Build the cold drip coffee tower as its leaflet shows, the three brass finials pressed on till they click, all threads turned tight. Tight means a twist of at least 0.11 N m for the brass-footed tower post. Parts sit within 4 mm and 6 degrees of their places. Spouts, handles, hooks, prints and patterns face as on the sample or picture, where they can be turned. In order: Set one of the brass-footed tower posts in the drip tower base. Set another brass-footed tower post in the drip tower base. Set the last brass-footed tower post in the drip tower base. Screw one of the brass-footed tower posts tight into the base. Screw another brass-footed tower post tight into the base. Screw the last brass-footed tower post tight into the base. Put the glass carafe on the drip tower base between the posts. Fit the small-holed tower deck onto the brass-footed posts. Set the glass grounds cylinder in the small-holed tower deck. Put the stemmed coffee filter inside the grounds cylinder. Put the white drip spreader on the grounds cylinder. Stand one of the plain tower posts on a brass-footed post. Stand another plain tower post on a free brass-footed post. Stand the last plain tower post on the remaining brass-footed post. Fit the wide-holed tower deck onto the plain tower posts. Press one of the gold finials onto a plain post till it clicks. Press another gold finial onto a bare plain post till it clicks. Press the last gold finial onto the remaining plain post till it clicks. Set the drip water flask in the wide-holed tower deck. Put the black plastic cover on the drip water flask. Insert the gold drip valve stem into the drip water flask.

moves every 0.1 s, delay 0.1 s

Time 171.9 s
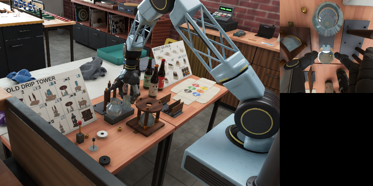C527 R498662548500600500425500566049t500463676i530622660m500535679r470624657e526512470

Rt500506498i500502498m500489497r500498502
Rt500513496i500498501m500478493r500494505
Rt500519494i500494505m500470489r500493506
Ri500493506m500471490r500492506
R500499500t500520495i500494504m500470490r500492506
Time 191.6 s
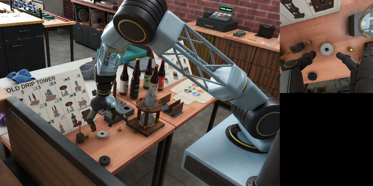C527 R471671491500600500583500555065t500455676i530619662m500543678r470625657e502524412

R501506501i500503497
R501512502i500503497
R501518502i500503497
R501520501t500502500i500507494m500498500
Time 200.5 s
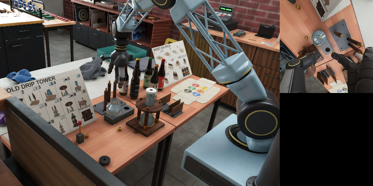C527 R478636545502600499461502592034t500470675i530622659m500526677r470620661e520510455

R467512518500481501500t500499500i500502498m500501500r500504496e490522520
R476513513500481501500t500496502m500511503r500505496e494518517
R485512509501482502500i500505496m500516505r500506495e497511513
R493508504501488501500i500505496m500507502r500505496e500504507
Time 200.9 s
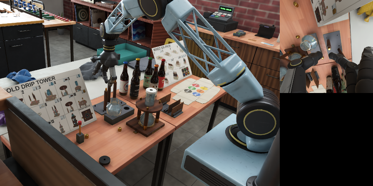C527 R467641551501600499438501578032t500471675i530620661m500526677r470621661e517518462

Rt500498501i500505496r500504496e501500503
hold
Ri500502498
R501501500r500504496
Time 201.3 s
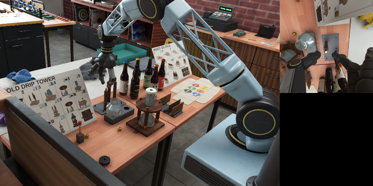C527 R466642551501600500435501576035t500470676i530624657m500528678r470621660e517518463

R501508500r500503497
R501516500500500501500
R500523500
R500526500t500502500m500499500r500504496
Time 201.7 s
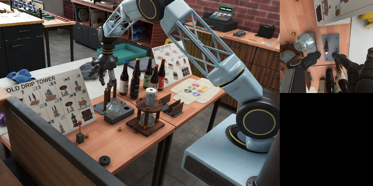C527 R467647551500600500435500576035t500470676i530625657m500528678r470620661e516520465

R500525500t500505500m500495500
R500521500t500505500e493512503
R501512500t500505500m500495500
Rt500505500m500495500
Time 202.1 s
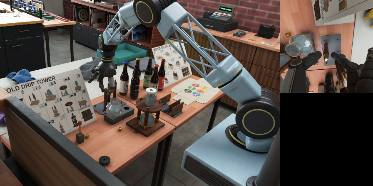C527 R466656551500600499435500576026t500474676i530625657m500523678r470620662e513524466

Rt500505500m500495500
Rt500505500m500495500
Rt500505500m500495500
Rt500503499m500495499
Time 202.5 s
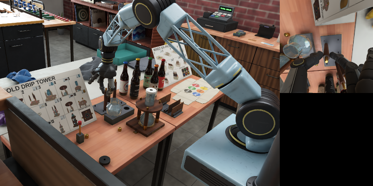C527 R467656551500600500435500576017t500479676i530625657m500519679r470620662e513524466

R500500500t500509496i500495504m500485494r500502498
Rt500516493i500493506m500475488r500498501
Rt500518492i500493506m500472486r500495504
R500499500t500518493i500492506m500472487r500494504
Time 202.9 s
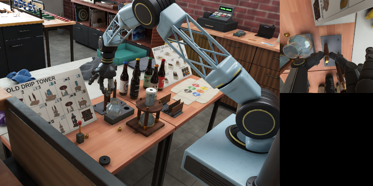C527 R466656551500600500435500576014t500481675i530618663m500518677r470613667e513524466

R500496500i500492506r500496503
R500492500t500518493i500492506r500498501
R500486500i500492505
R500482500i500492505r500501499
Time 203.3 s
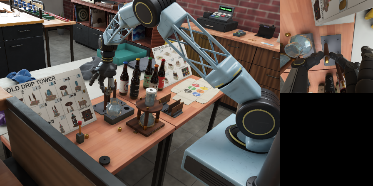C527 R466653551500600500435500576014t500481675i530608670m500518677r470605672e514523465

R500486500i500493504r500502498
Ri500492504
hold
Ri500495503
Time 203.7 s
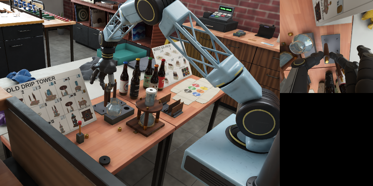C527 R466650551500600500435500576014t500481675i530600674m500518677r470602674e515521465

R501498500i500495502
R501491500
R502482499
R508470496
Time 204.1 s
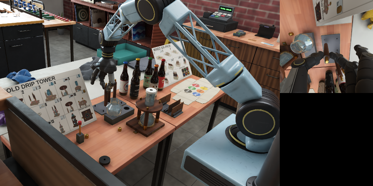C527 R467647551500600500435500576014t500481675i530595676m500518677r470602674e516519464

R517463492
R527461489e520467482
R534463486500500500500e524465479
R538466483500500500500e527464479
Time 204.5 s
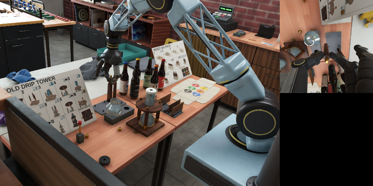C527 R478630546499600500435499576014t500481675i530595676m500518677r470602674e525506458

R541469481500500500500e530465479
R543472481e532467480
R544475481e533470480
R545476481e534471480
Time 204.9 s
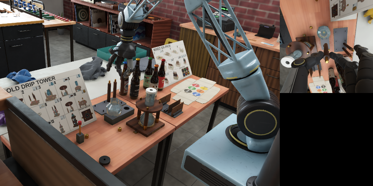C527 R496619539498600501435498576014t500481675i530595676m500518677r470602674e539492449

R544478480500500500500e535473481
R541482482e532477483
R535487484
R527495489
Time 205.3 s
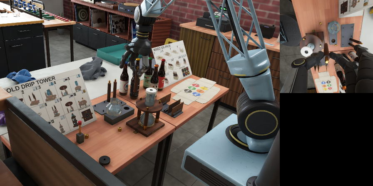C527 R512612532497600501435497576014t500481675i530595676m500518677r470602674e553482442

R518502493
R509504497
hold
hold
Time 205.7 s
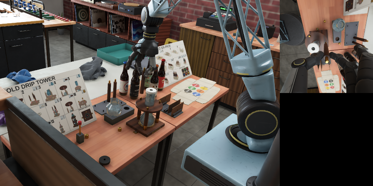C527 R516613531498600501435498576014t500481675i530595676m500518677r470602674e556480442

hold
R500505500
R500510499501500500500
R500513499
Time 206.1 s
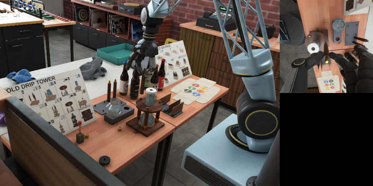C527 R516616531498600501435498576014t500481675i530595676m500518677r470602674e555481442

R500512499
R500510500
R500508500500501500500
R500505500500507501500
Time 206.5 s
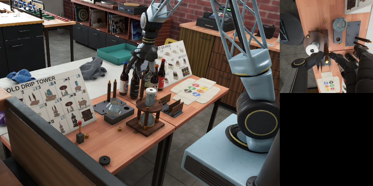C527 R516619531498600502435498576014t500481675i530595676m500518677r470602674e553482443

R500503500500513501500
R500501500500516500500
R500502500500516500500
R500503500500516500500
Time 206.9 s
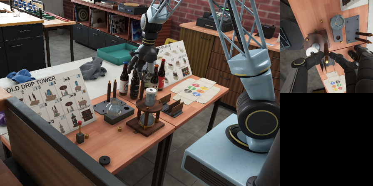C527 R516620531498600502452497587014t500481675i530595676m500518677r470602674e551483442

R500503500500516500500
R500503500500516500500
R500504500500516500500e489505495
R500504499500516500500
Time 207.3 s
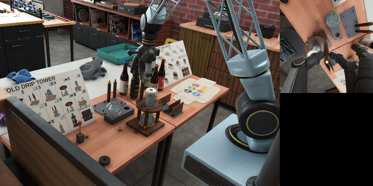C527 R516621531499600503476497597014t500481675i530595676m500518677r470602674e548484440

R500504500500516500500
R500504500500516500500
R500505500500515500500
R499504499500510500500
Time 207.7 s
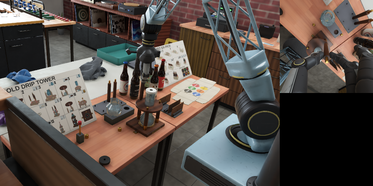C527 R516621531499600503495497600014t500481675i530595676m500518677r470602674e545485439

hold
hold
hold
R500504500499508500500t500520491m500467483
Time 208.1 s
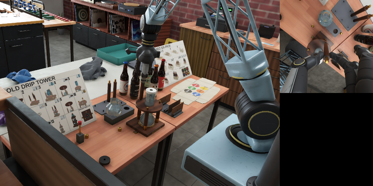C527 R516621531499600503499497600014t500481675i530595676m500518677r470602674e544485438

R500505500499516500500t500525488m500460478
R500506500499519500500t500526487m500459476
R500506500500519500500
R500506500500519500500
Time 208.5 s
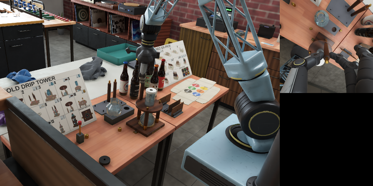C527 R516622531500600503523497597013t500482675i530595676m500518677r470602674e541487437

R500506499500520500500e484509494
R500507499500520500500
R499507499499516500500
R500507500499496499500
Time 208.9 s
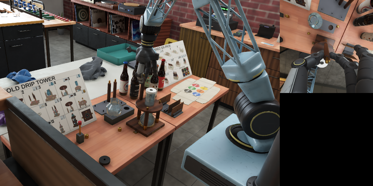C527 R516622531500600503547497588013t500482675i530595676m500518677r470602674e536490434

R500507500500475499500
R501507499500463500500
R501507499500461500500
R500507500499460500500
